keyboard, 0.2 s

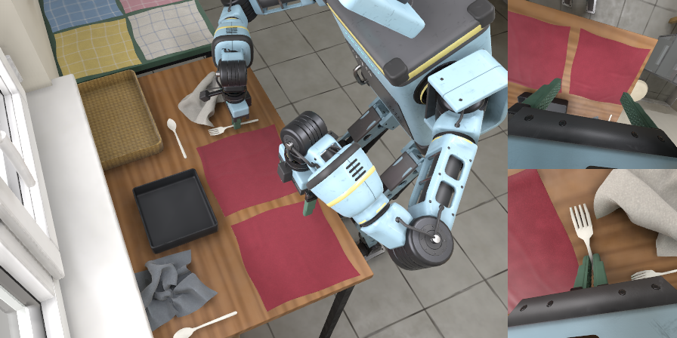R -51 1131 942, 1 100 0, -34 1 94, 6. L 99 949 590, 0 100 0, 40 0 -92, 110. Base. Camera 1148, 0 83 56, 100 0 0

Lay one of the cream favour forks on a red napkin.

R> a1 r14 s4 e3 x1
